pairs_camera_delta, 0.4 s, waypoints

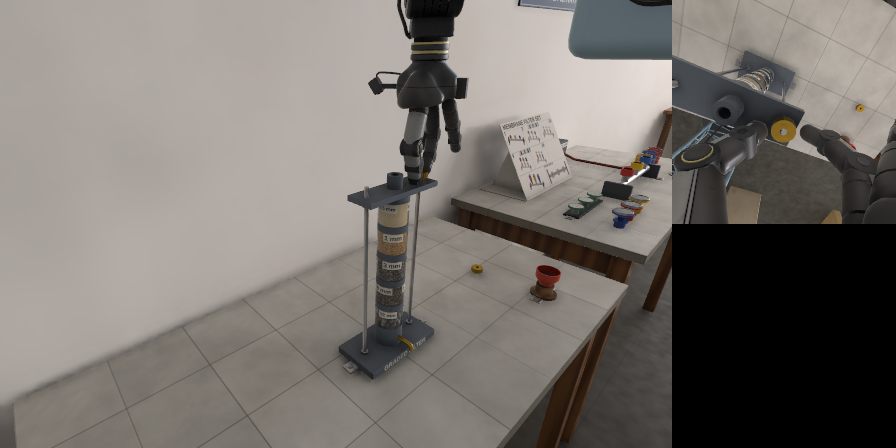R 155 -104 686, 2 91 42, 49 -38 78, 38, tips 0 -32 176, 30 123 158, 0 29 178, -30 125 157. Base. Camera 568, -2 -91 -42

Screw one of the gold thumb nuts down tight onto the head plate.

position x=-1 y=+0 z=+0 rotation rx=+0.0 ry=+0.1 rz=+0.1 grip=-10 thumb thumb_x=+0 thumb_y=+5 thumb_z=+0 index index_x=+0 index_y=+1 index_z=-1 middle middle_x=+0 middle_y=-5 middle_z=+0 ring ring_x=+0 ring_y=+0 ring_z=+0 | base forward=+0 left=+0 turn_left=+0.0
